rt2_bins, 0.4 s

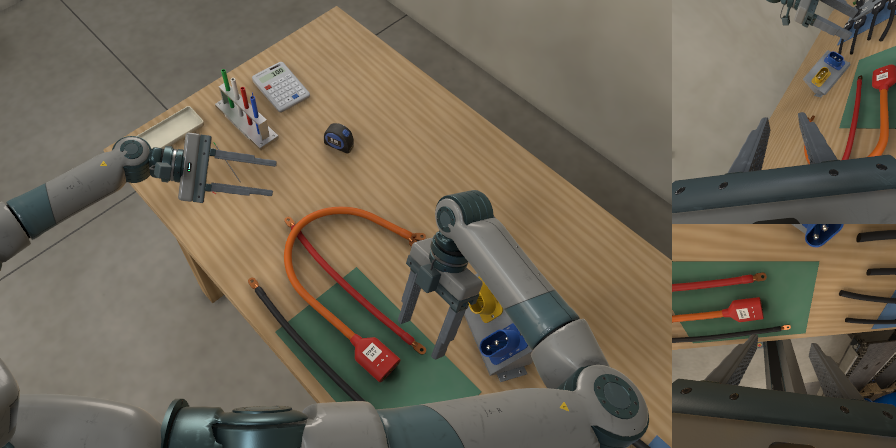R 365 -464 212, -40 21 -89, -80 -55 23, 84. L 676 -184 265, -2 -97 -25, -81 16 -56, 46. Camera -50 -337 1288, 52 2 -86, -2 -100 -3

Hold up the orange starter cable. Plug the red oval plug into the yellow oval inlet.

0 127 157 99 144 136 216 89 136 113 90 125 157 171 162
